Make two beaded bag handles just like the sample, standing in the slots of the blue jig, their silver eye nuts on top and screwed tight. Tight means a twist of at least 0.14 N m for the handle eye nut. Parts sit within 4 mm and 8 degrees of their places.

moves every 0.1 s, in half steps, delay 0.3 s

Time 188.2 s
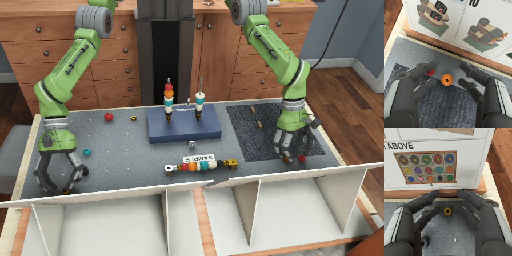C546 R423676361513571430402500482031t518476646i518524647m482524647r482476646e426618481 L587673398521591464413500450042t518529647i518471647m482471647r482529647e550606494

hold
R499510503t500504500i500495500m500495500r500505500 L499514505t500495500i500505500m500505500r500495500
R499520503 L499530505497498499500
R499526503t500504500i500495500m500495500 L499538505t500495500i500505500m500505500r500495500
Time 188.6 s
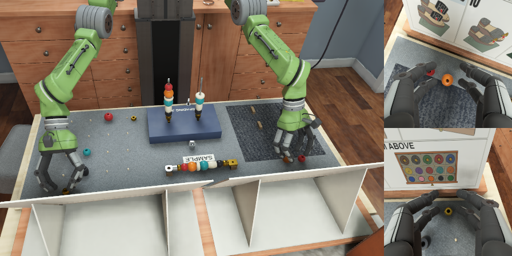C546 R423676362513571430402500482031t518476646i518524647m482524647r482476646e426619481 L587673398521591464413500450042t518529647i518471647m482471647r482529647e550606494

R501522502t500504500i500495500m500495500r500505500 L500532504t500495500i500505500m500505500r500495500
R501512502t500504500i500495500m500495500r500504500 L500520504t500495500i500505500m500505500r500495500
Rt500504500i500495500m500495500r500504500 Lt500495500i500505500m500505500r500495500
Rt500504500i500495500m500495500r500505500 Lt500495500i500505500m500505500r500495500
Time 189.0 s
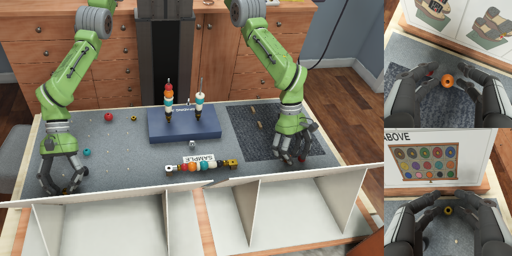C546 R423680362513571431402500482022t518480646i518519647m482519647r482480646e425619480 L587680399521590463414500449032t518524646i518476647m482476647r482524647e550608494

Rt500504501i500495500m500494500r500505500 Lt500495500i500505500m500501500r500499500
Rt500504500i500495500m500494499r500505500 Lt500495500i500505500
R502504503t500505500i500495500m500498499r500499500 Lt500495500i500505500
Rt500505500i500495500r500499499 Lt500495500i500505500
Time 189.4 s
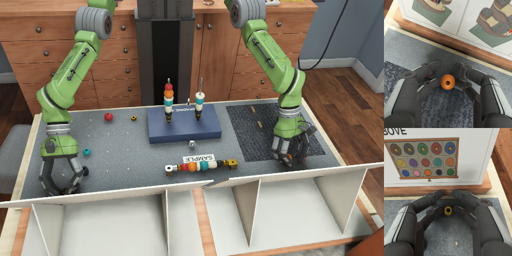C546 R422681361512571430402500482011t518486646i518513647m482516647r482485647e425619480 L587681399521590463414500449020t518517646i518482647m482479647r482520647e550609494

Rt500505500i500495500 Lt500495500i500505500
Rt500505500i500496500 Lt500495500i500505500
Rt500501499i500497498m500495498r500504499 Lt500495500i500505500
Rt500504498i500492496m500490497r500509498 Lt500495500i500505500
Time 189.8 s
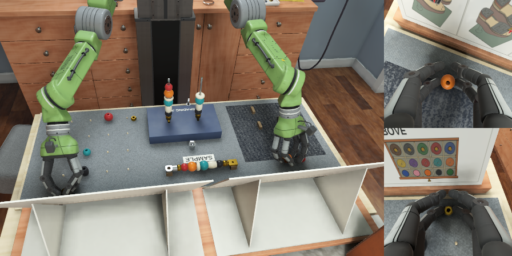C546 R422681361512571430402500482000t518491647i518507647m482516647r482484647e425619480 L587681399521590463414500449008t518511646i518487647m482479647r482521647e550609494

Rt500502498i500495497m500493498r500506498 Lt500497500i500505500
Lt500498499i500504498m500506498r500494498
Lt500498498i500505497r500493498
Li500504497m500506498
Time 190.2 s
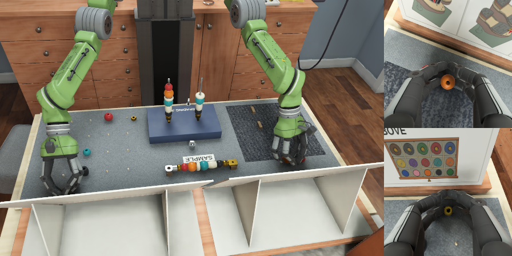C546 R422681361512571430402500482000t518493646i518505646m482515647r482486646e425619480 L587681399521590463414500449000t518506647i518492647m482479647r482521647e550609494

Rr500504499
hold
hold
hold
hold
